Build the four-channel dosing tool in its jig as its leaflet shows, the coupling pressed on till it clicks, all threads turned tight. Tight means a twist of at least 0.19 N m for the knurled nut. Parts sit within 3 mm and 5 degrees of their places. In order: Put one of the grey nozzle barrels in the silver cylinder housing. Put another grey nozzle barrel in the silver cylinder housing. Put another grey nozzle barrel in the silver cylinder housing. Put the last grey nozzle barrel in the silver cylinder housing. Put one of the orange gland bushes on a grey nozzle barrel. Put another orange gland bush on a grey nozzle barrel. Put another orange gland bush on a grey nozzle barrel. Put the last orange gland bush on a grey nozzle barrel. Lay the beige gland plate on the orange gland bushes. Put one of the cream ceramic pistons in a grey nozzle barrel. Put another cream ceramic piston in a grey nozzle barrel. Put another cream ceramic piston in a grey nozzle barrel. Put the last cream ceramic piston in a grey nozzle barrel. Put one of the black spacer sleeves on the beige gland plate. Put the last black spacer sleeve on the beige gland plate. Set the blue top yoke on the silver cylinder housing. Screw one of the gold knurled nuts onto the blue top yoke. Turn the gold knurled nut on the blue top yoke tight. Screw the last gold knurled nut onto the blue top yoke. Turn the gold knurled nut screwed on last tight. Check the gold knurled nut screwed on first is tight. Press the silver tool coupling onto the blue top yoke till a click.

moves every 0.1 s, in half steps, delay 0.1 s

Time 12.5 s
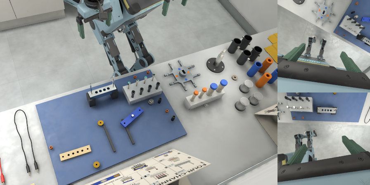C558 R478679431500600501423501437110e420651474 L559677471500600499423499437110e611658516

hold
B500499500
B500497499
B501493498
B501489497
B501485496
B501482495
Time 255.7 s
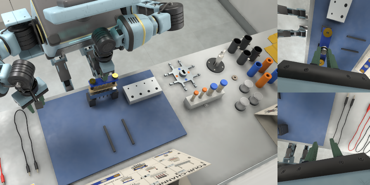C558 R426723367499600499435499424038e353692374 L487720406499600497542498409018e553667447

hold
hold
L499504502
hold
hold
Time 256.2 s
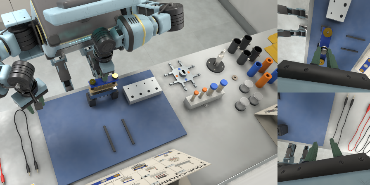C558 R426723367499600500435499424038e353692374 L487720405499600497542497409018e553667447

L494500495504502500500
L490498493507502499500
L489498494
hold
hold
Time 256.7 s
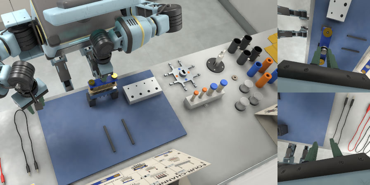C558 R426723366499600500435499424038e353692374 L486719404500600500541500409018e551667445

hold
L498486499501500503500
L498474499
L500484500499500502500
L499504502497500501500
L500510500
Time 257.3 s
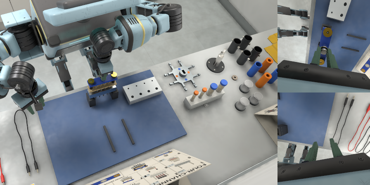C558 R426723366499600500435499424038e353692374 L486717404499600500541501409018e551666445

hold
L500496500
hold
L502492501
L502480501
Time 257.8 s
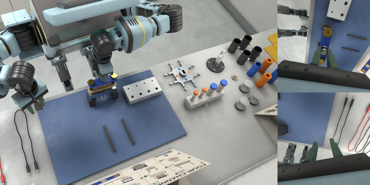C558 R426723366499600500435499424038e353692374 L486719404498600500541501409018e552667445

L500468500501500498500
L500482500502500496500
L500504500503502495500
L500510500
hold
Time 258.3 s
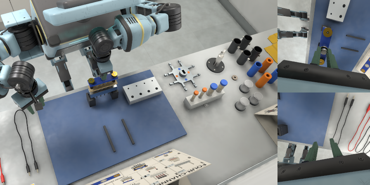C558 R426723366499600500435499424038e353692374 L486717404501600502540501409018e550666445

hold
hold
L502502501498498504500
L501506503495498504500
L501508503
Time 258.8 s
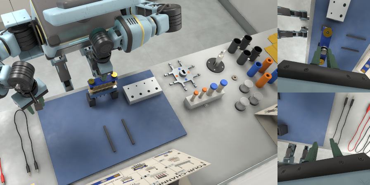C558 R426723366499600500435499424038e353692374 L486718404500600500541501409018e551666445

L499506502
L500510500
L500512500e500500500
L500520500e501504498
L500526500e504508497
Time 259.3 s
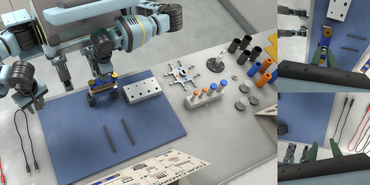C558 R426723367499600500435499424038e353692374 L486719405499600499541500409018e552667446

L501532498
L501540498
L501546498
L501554498
L501560498
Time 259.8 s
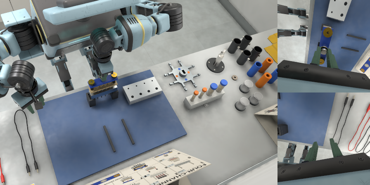C558 R426723367499600500435499424038e353692374 L486719405499600498542499409018e552667446

L502566496
L503498495500500500500
hold
L500500496
hold
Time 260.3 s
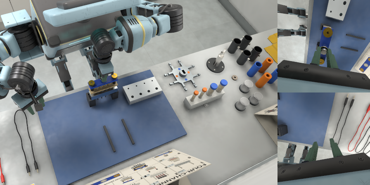C558 R426724366499600500435499424038e353692374 L486719404499600498542498409018e552667446

hold
hold
hold
L500504500502500501500
L499510502
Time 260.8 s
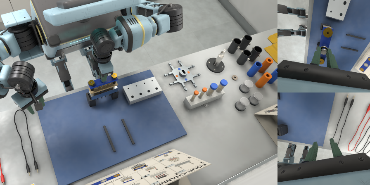C558 R426723366499600500435499424038e353692374 L486719404499600497541498409018e552667446

L499516502
L499522502
L500528500
R501502498 L500534500
L502538501
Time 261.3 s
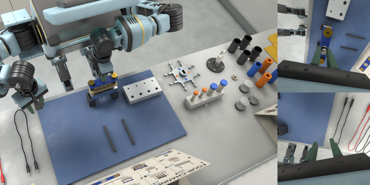C558 R426723367499600500435499424038e353692374 L486719404499600497542497409018e552667446

L502544501
hold
L503544499
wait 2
L503548499507500499500
L502552501
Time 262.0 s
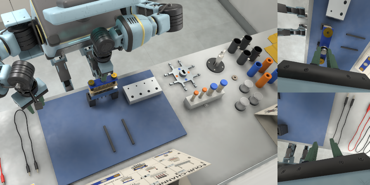C558 R426723367499600500435499424038e353692374 L486719404499600496542497409018e552667446

L502554501507500499500
hold
hold
L502542501510500498500
L503530504512500499500
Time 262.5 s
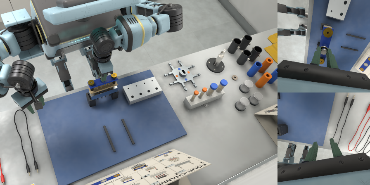C558 R426723367499600500435499424038e353692374 L486719404499600497542498409018e552668446

L503518504512502499500
L502506505
L501496507509500500500
L501486507507500499500
L501484503e495490502
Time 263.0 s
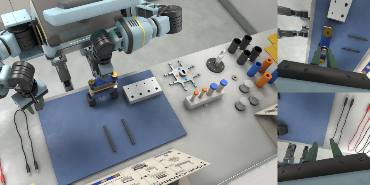C558 R426723366499600500435499424038e353692374 L486719405499600503542503409018e551668445

Le497488505
hold
L500496500
hold
hold
